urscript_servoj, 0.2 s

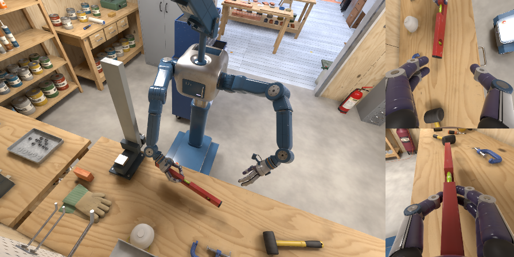R joints 98 -16 57 94 -54 -44, 672 121 89, 19 87 -45, 98 -22 0, 16, tips 0 -16 145, 12 17 147, -12 17 146. L joints 137 51 70 6 -60 -57, 599 450 215, 32 -56 -76, -88 11 -45, 79, tips 0 49 146, 12 -48 146, -12 -48 147. Torso joints 829. Camera 1133 288 1098, -63 -17 -75, -34 94 7
servoj([1.7180, -0.2752, 1.0011, 1.6403, -0.9351, -0.7715]) # right
rq_move(224) # right
set_thumb([0.000, -0.016, 0.145]) # right
set_index([0.012, 0.017, 0.147]) # right
set_middle([-0.012, 0.017, 0.146]) # right
servoj([2.3925, 0.8909, 1.2282, 0.1124, -1.0444, -0.9967]) # left
rq_move(94) # left
set_thumb([0.000, 0.049, 0.146]) # left
set_index([0.012, -0.048, 0.146]) # left
set_middle([-0.012, -0.048, 0.147]) # left
set_torso([0.829])

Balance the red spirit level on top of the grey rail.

servoj([1.7531, -0.2770, 1.0337, 1.6469, -0.9529, -0.7695]) # right
rq_move(253) # right
set_thumb([0.000, 0.014, 0.129]) # right
set_index([0.012, -0.008, 0.136]) # right
set_middle([-0.012, -0.005, 0.137]) # right
servoj([2.3953, 0.8930, 1.2322, 0.1096, -1.0414, -0.9959]) # left
rq_move(93) # left
set_middle([-0.012, -0.048, 0.146]) # left
